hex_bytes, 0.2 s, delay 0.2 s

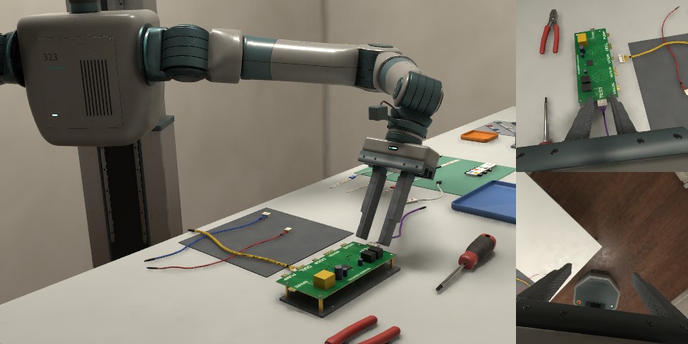R -466 181 896, 0 100 0, -99 0 16, 128. L 181 429 1016, -35 87 -35, -71 0 71, 34. Camera 473, -1 29 96, 100 4 0

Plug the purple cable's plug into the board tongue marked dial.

800800800800800800000800800800800800800BB0
